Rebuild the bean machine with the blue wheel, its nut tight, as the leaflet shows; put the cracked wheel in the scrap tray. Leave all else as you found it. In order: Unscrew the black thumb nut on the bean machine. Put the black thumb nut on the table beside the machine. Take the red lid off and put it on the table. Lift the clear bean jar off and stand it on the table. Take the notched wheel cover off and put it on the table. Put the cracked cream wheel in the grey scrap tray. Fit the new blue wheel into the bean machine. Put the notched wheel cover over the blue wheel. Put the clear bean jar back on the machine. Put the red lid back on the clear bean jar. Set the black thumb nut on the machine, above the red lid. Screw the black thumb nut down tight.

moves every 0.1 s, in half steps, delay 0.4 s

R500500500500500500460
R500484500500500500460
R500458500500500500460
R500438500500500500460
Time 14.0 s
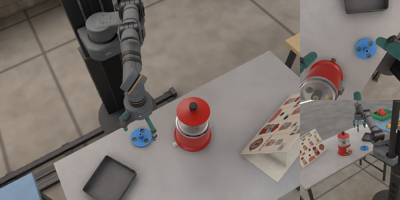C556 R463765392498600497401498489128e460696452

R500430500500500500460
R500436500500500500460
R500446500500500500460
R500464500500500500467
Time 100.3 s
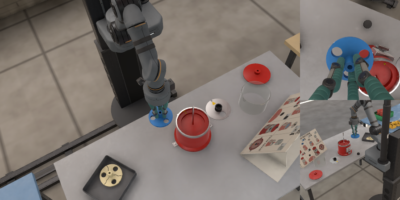C556 R483768410500600500502500600021e463663455

R590472501500516500500
R583494501500516500500
R558514499501512498500
R532526499499506497500
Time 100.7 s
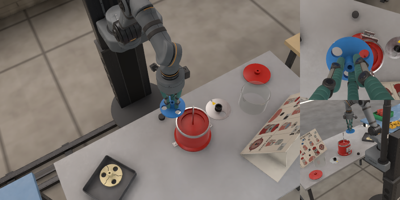C556 R497751410500600500511500599021e469662459

R511518498
hold
R499500502500500500500
hold
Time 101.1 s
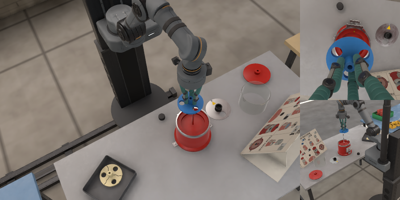C556 R514748410499600501522500598021e480667457

hold
R501504498
R501510498
R500512500
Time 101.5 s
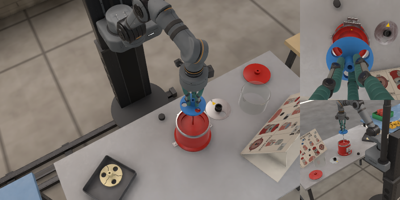C556 R515751410500600500523500597021e481667457

R500514500
R500514500
R499516502
R499510502
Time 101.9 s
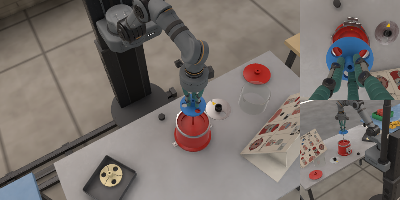C556 R515752410500600500522500597021e481667457

hold
hold
R500538500
R498576499
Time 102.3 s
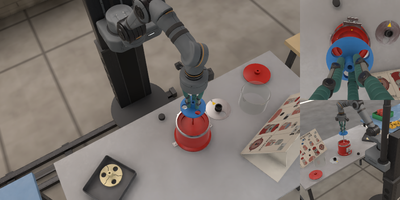C556 R515755410500600500523500597021e482668456

R498596499
R497600501
R499594502
R496582502
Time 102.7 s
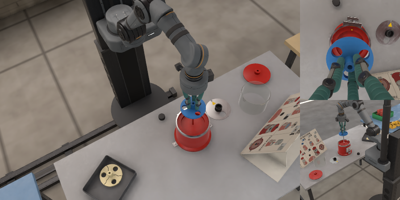C556 R515756410500600500522500597021e482669455

R497566501
R497548501
R497528501
R497512501
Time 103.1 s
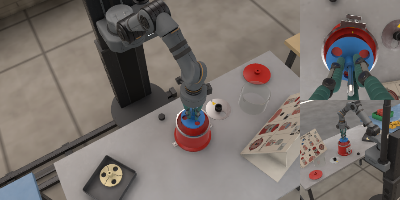C556 R515780410500600500522500597022e486675450

hold
R497502501
hold
hold
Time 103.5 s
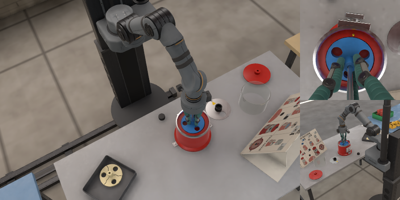C556 R516791410500600500522500597021e489680447

R497502501500500500513
hold
hold
hold
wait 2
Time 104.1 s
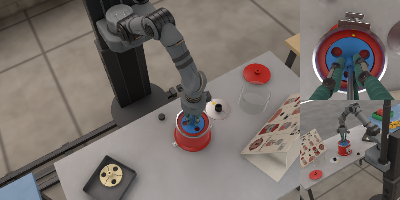C556 R516791410500600500522500597022e489680447

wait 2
R500460500500500500521
R500418500
R500396500
R500392500
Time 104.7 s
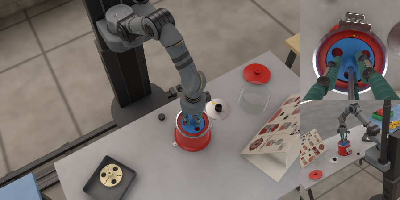C556 R515791410500600500522500597035e488680446

R500392500
R505394503
R523412520502492501500
R545440541502484501500
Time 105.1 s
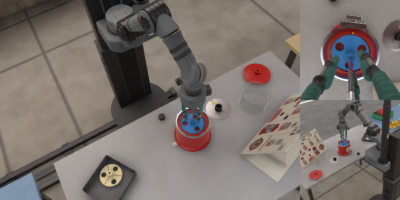C556 R515780410501600500522500597044e485673451

R561488556501480503500
R567532562501478503500
R560566558500480500500
R549584546500484500500
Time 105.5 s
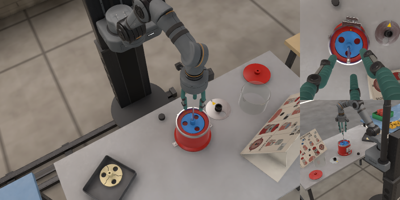C556 R517755411501600500520500598056e482667457

R540592541500486500500
R542594539501486498500
R542592539501486498500
R542592539498486499500
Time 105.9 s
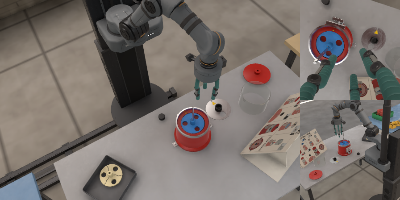C556 R530759424500600500505500600056e490668463

R542592539498486499500
R540592538501486498500
R536588533499488497500
R529582526499490497500
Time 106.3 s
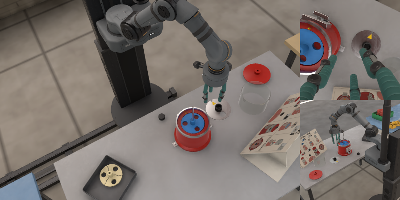C556 R540780433499600501494499600056e501675463

R517566518
R507548507498496499500
R502526501
R500508500501500498500
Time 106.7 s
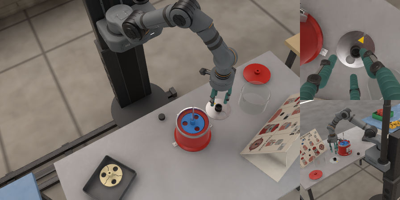C556 R548800441499600500484500599056e513686464

hold
hold
R500522500
R500544500
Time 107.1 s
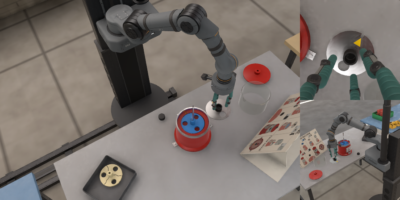C556 R551811443499600500480500598056e518693464

R500546500
R501534498
R500518500
hold
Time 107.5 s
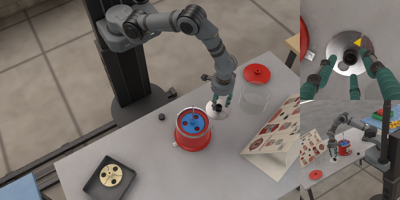C556 R551813443500600500481500598056e518694463

hold
R500500500500500500464
hold
hold
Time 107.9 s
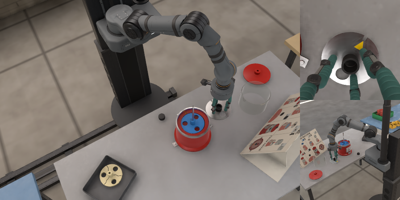C556 R551821443500600500481500598056e520700462

hold
hold
hold
hold
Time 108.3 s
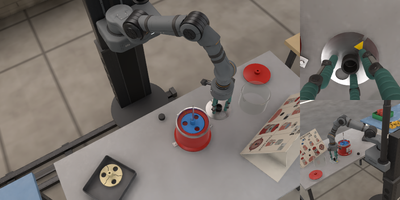C556 R551821443500600500481500598052e521700462

hold
hold
hold
R498458499
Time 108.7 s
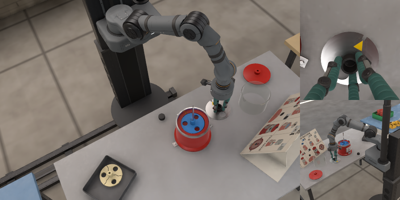C556 R551821443500600500481500598033e521700462

R496416495
R489394491
R484392487
R482392484
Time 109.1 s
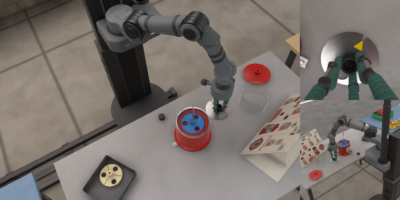C556 R551821443500600500481500598032e521700462

R478392479
R471396472499502502500
R463400464
R461402461502502501500
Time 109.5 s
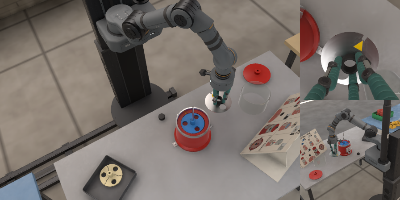C556 R549800441501600500481500598032e513685464

R460402459502504501500
R460404459
R456408457
R446424448500502500500
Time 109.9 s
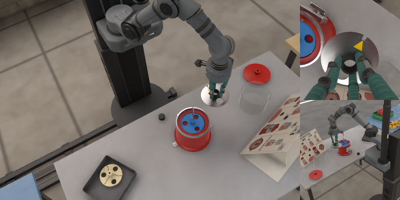C556 R542775435500600499482501598032e502673466

R436444437500504500500
R430468431502504501500
R433488435
R453510455500502500500
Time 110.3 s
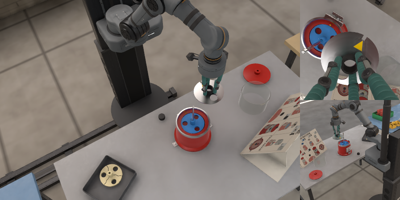C556 R532754426500600500483500599032e491667465

R473524475
R491520492
hold
hold
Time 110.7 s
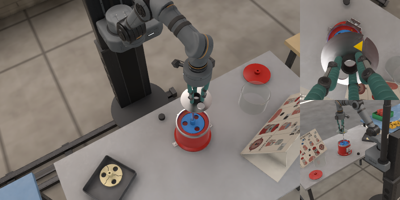C556 R517749412500600501486499599032e482667458

R500498500
R500506500
R500536500
R500570500
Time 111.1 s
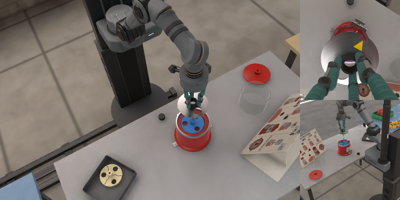C556 R515752410500600500486500599032e481668456

R500592500
R498596499
R498590499
R498580499
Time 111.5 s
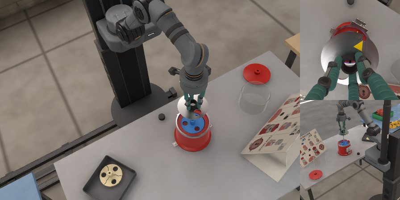C556 R515757410500600500486500599032e481668456

R500562500
R500544500
R500522500
hold
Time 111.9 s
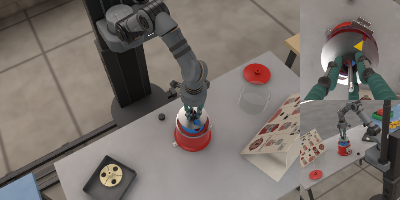C556 R515778410500600501486499599032e485674451

hold
hold
R500506500
R500514500
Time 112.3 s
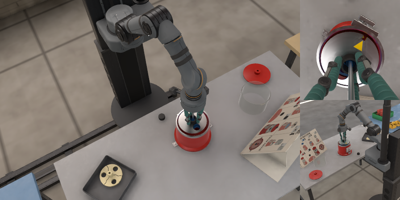C556 R515786409500600500486500599032e487678448

R500516500
R500514500
R500510500
R500508500
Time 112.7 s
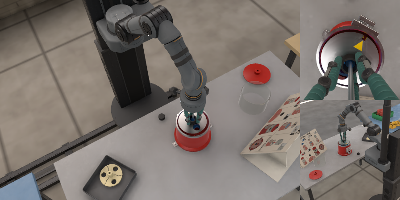C556 R515787410500600500486500599032e487678447

hold
hold
R500502500500500500512
hold
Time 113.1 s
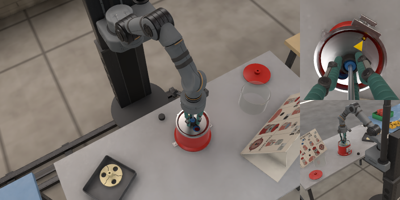C556 R515790409500600500486500599032e488680446

hold
hold
hold
hold
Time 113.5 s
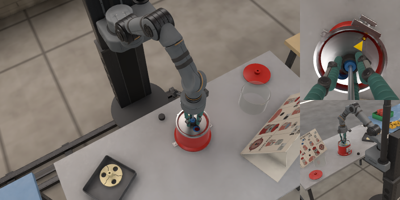C556 R515791410500600500486500599035e488680446

R500458500
R500416500
R499396502
R499392502
R501390498
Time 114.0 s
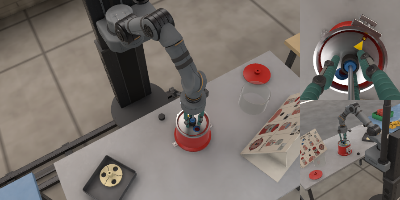C556 R515791409500600500486500599044e488680446

R506394502500496500500
R524416518496476495500
R548446536492456487500
R567486548486440484500
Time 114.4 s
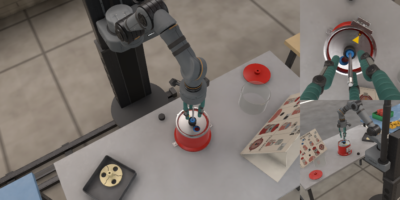C556 R515770410500600500486500599044e483671453

R573518552482432484500
R577536554478430483500
R576540556475430484500
R576540556472430484500
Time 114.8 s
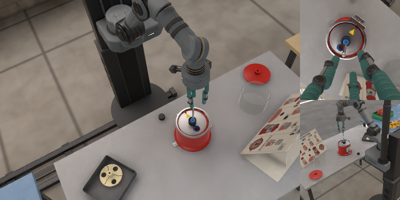C556 R521752413506600497469505595044e480665460

R577540554470432488500
R575542553467434488500
R572540551466436490500
R552528538474456493500
